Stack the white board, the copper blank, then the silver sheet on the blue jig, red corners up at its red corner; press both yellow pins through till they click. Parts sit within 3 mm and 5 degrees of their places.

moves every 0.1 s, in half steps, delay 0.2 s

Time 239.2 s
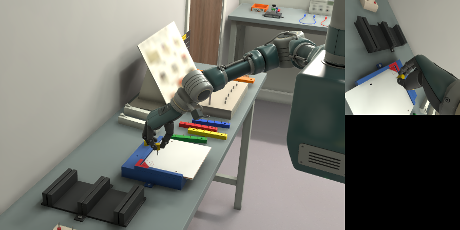C525 R500676568499599517401501485008t515535624i521557625m504559625r487553622l473554609e595606602

R550498457500538500500
R538508464500528500500
R524518476500518500500
R513518487500510497500
hold
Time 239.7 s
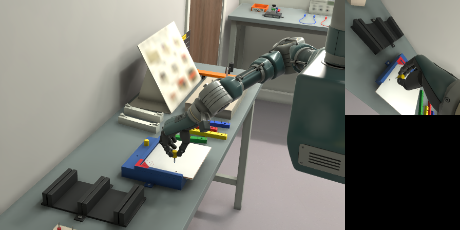C525 R512676559503598517401501515008t515535624i521557625m504559625r487553622l473554609e597611601

hold
hold
R500504497
R500510497
hold
hold
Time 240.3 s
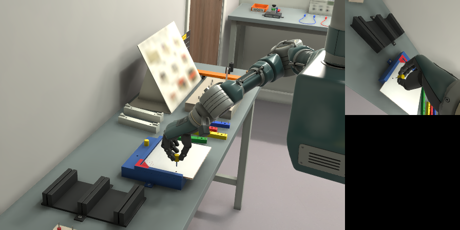C525 R513678558505598517402502518008t515535624i521557625m504559625r487553622l473554609e596612600

hold
R503500497
hold
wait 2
R499504496
R499508496
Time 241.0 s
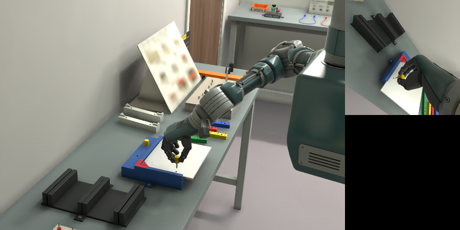C525 R513680558505598517402502518008t515535624i521557625m504559625r487553622l473554609e596613600

R500510494
R501508496501500501500
R500508497
R501508499
R501510499t501511497i500493498m501495498
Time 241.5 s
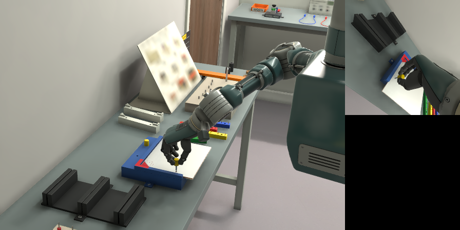C525 R513682558504598517402501518008t515535624i521557625m504559625r487553622l473554609e595614600

R501508499
R500506497
hold
hold
hold
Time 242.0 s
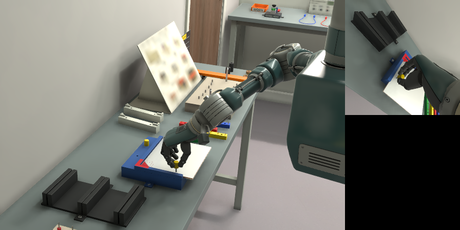C525 R513684558504598517402501518008t515535624i521557626m504559625r487553622l473554609e595615600

R503502497t502518493i499489496m500493497
R503508497t503526489i499485494m500491496
R503512497t503527488i499484493
R503512497t503526489i498484493m501489495r500499500l500499500
R503512497t503524490i497486494m502487494
R501512499t503521491i498489496m502483492
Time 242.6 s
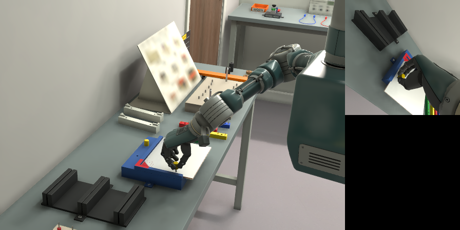C525 R513685558504598518402501518003t514539623i523554625m503561626r487553622l473554609e595616599

R503516500
R504518501
R503522500t500519491i499490495r500499500l500499500
R503526500
R504526499e499504499
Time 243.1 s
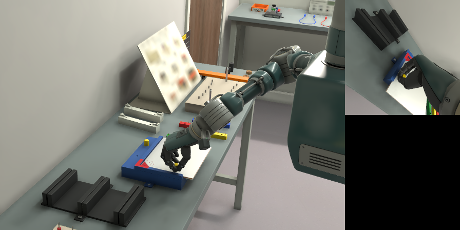C525 R513687557503598518402500518000t517541623i521550624m503561626r487552622l473554609e595617599

R506530497t501524489m501490496
R506530497
hold
hold
hold
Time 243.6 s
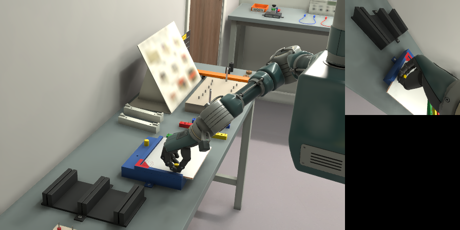C525 R513689558503598518402499518000t517540623i521548623m503560625r487551622l473553609e595617599

R503518497
R503510497
R503502497
R503496497
R501494496
hold
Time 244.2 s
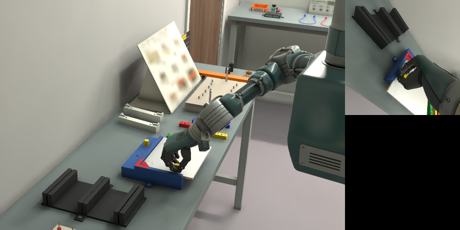C525 R513688558504598518402501518000t517541623i522549623m503561626r487551622l473553609e595617599

Rt500516494i498495498m502490496
Rt500518493i498494497m502489496
Rt501521491i499492497
Rt502524489i499490496m501487495
Rt501518492i499493497m500490496
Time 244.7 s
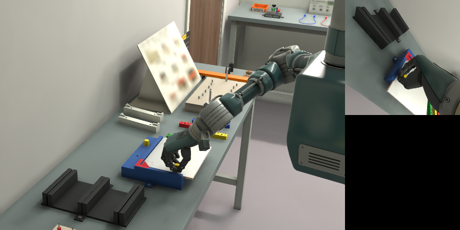C525 R513688557504598517402501518000t517541623i521550624m504562627r487551622l473553609e595617599

Rt500506498i499498499m500497499
Rt500499500i500501500m501500500r500501500l500501500
R500496500t500498500m501501500r500502500l500502500
Rt500498500i500502500m500502500r500503500l500503500
Rt500498500i500503500m500502499r500503500l500503500
Rt500494500i500509500m500505499r500507500l500506500
